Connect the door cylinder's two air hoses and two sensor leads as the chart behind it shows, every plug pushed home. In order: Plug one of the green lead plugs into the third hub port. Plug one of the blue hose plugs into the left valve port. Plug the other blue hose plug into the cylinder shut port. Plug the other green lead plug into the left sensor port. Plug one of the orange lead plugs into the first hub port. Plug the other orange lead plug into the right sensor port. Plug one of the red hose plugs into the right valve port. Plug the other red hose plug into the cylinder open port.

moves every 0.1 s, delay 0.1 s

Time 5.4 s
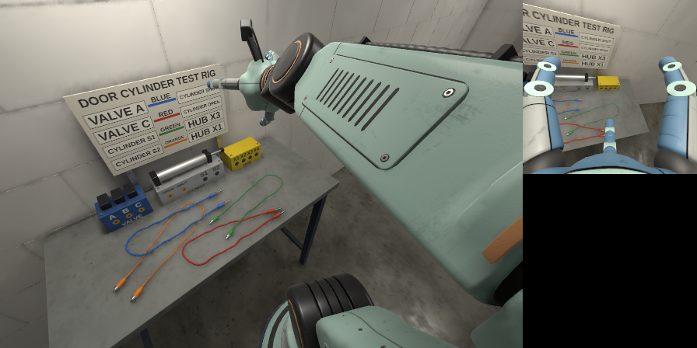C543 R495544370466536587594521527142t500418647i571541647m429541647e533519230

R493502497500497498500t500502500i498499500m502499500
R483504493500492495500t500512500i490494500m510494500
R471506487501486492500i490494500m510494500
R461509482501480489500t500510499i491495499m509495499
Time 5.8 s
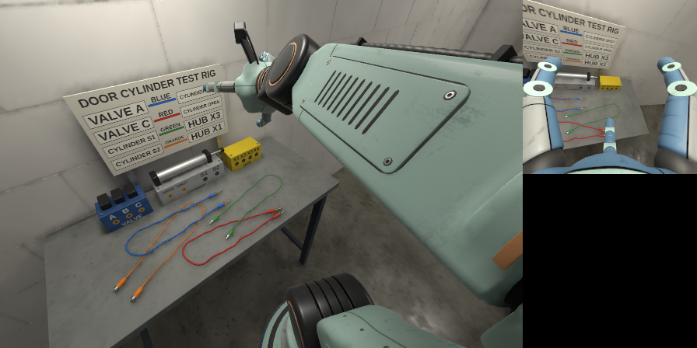C543 R491545368463537585593518533140t500422647i567539647m433539647e535519230

R458511478502477487500t500507499i491495499m509495499
R458512476502476486500t500506500i490495500m510495500
R461514476503476485500t500506500i489494500m511494500
R464514477504476485500t500506500i489494500m511494500
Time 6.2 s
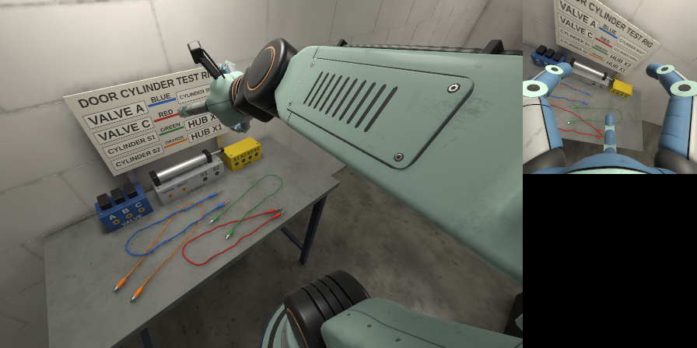C543 R473550359446544572580500561112t500435646i554532646m445532646e543518234

R466515478504476485500t500507500i490494500m510494500
R470517480505477485500t500508500i490494499m510494499
R473519483505477484500t500508500i490494495m510494495
R476519486505477484500t500509500i490494492m510494492
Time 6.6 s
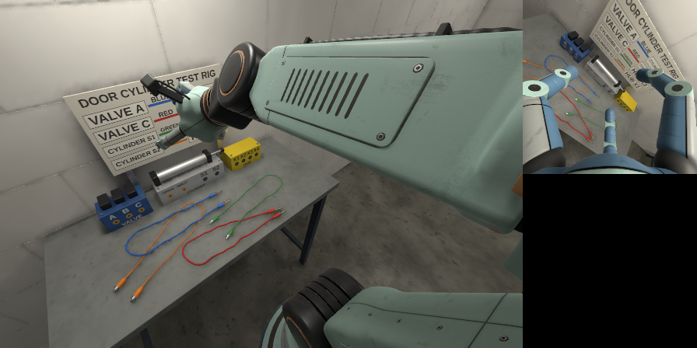C543 R458557349435554554552478583087t500443646i542525646m458525646e547515243

R479522490506477485500t500509500i488493487m512493487
R483524494506477485500t500511496i489494490m511494490
R486526498505478484500t500512492i490494494m510494494
R489528502505478484500t500512489i491495498m509495498
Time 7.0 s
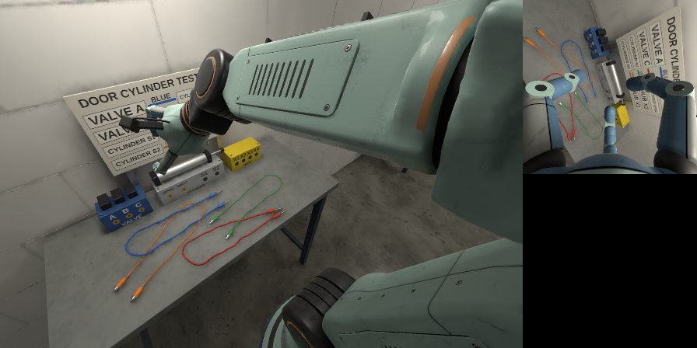C543 R449567344434565537514462591057t500454646i528516634m472516634e543512253

R493531508505478484500t500513490i495497500m505497500
R497534513504478485500t500510494i496498500m504498500
R501538518503477485500t500508497
R506541522502477485500t500505499
